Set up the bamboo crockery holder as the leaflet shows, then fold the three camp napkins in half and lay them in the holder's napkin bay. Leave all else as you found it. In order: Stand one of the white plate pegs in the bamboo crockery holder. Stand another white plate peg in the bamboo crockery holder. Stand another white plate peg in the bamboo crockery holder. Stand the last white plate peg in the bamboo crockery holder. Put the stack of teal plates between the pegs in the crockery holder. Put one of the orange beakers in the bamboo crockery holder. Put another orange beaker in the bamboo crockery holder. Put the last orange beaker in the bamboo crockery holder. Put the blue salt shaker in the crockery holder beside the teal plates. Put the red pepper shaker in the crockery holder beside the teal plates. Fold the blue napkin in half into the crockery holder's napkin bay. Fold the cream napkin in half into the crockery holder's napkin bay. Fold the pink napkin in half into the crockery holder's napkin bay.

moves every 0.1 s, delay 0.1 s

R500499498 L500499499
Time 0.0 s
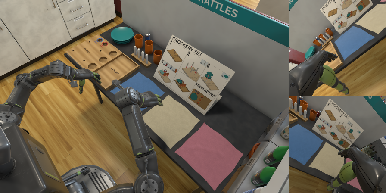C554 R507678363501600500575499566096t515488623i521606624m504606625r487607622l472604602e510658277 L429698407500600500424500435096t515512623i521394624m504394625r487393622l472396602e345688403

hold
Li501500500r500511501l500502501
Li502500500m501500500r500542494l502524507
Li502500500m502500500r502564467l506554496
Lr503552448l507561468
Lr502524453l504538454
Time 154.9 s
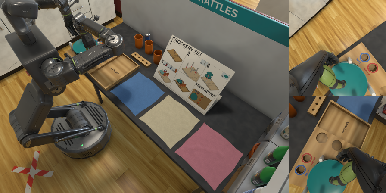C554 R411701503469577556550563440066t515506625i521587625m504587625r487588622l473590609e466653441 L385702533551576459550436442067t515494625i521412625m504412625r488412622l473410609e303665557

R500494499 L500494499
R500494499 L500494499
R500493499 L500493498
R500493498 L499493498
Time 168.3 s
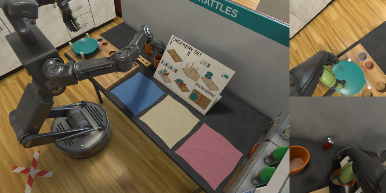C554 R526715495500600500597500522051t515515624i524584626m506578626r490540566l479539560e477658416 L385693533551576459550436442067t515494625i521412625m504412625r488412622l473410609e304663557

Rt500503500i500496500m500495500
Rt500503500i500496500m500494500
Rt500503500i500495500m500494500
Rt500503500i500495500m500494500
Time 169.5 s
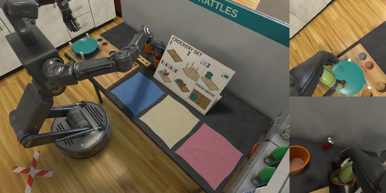C554 R526715495500600500597500522026t515519624i524564626m506556626r490540566l479539560e477658416 L385693533551576459550436442067t515494625i521412625m504412625r488412622l473410609e304663557

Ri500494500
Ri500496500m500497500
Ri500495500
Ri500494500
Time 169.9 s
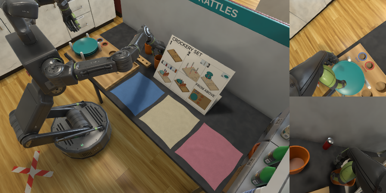C554 R526715495500600500597500522020t515519624i524557626m506551625r490540566l479539560e477658416 L385693533551576459550436442067t515494625i521412625m504412625r488412622l473410609e304663557

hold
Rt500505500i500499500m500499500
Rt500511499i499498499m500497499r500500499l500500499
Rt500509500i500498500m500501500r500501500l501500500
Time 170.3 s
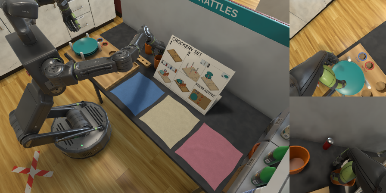C554 R526715495500600500597500522015t515521624i524552626m506550625r490540566l479539560e477658416 L385693533551576459550436442067t515494625i521412625m504412625r488412622l473410609e304663557

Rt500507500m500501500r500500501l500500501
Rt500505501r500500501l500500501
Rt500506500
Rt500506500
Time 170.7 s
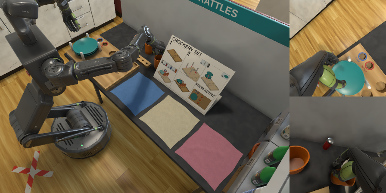C554 R526715495500600500597500522004t515531625i524550626m506550625r490540567l479539560e477658416 L385693533551576459550436442067t515494625i521412625m504412625r488412622l473410609e304663557

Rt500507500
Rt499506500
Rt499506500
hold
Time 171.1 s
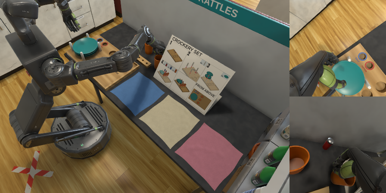C554 R526715495500600500597500522000t515538625i524550626m506550625r490540567l479539560e477658416 L385693533551576459550436442067t515494625i521412625m504412625r488412622l473410609e304663557

Rt501505498i499498499m500498499r500500499l500500499
R499497500t501503498i500499499m500499499
R499494500500501500500t500496499i501506500m500506500
R499490500500503500500t500489500i502513501m500514501
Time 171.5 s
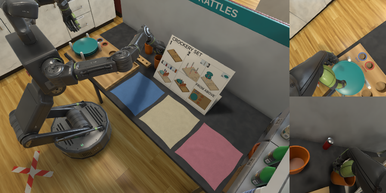C554 R526715495500600500597500522000t515540624i524550625m506550625r490540566l478539559e476658417 L385693533550576459550436442067t515494625i521412625m504412625r488412622l473410609e304663557

R499487500500505499500t500487501i500510500m500516501
R498485501500506499500i499511500
R498484501500506500500
R497485499500507500500
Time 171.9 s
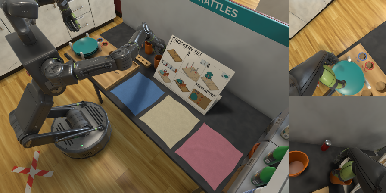C554 R525709496500600500599500515022t515528625i524563625m506566625r490540566l478539559e476655419 L385693533550576459550436442067t515494625i521412625m504412625r488412622l473410609e304663557

R497488496500509500500i500502500
R497491494500511500500
R497494493500512500500
R497497493500513500500
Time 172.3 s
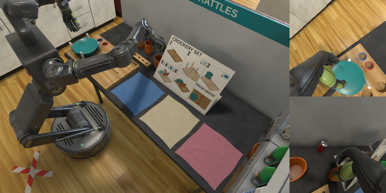C554 R524705494500600500600500501025t515527625i524566625m506567626r490540566l478539559e475653420 L385693533551576459550436442067t515494625i521412625m504412625r488412622l473410609e304663557

R497498492500513500500
R497498491500513500500
R496498491500513500500
R496499491500513500500
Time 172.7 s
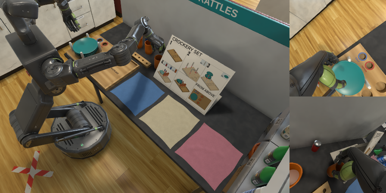C554 R523705491500600500598500481025t515527625i524567625m506567626r490540566l478539559e474652422 L385693534551576459550436442067t515494625i521412625m504412625r488412622l473410609e304663557

R496499491500513500500
R496499491500513500500
R497499491499513500500
R497499492499512500500
